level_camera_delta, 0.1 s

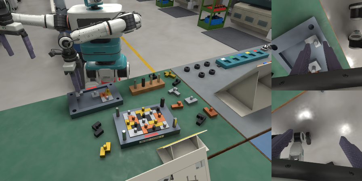R -623 420 841, 0 100 0, -97 0 24, 128. L -318 561 734, 0 100 0, -5 0 100, 34. Base. Camera 638, -1 63 78, 100 2 0

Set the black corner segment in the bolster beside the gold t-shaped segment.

R500500500 L535485515500500500500 B500500500
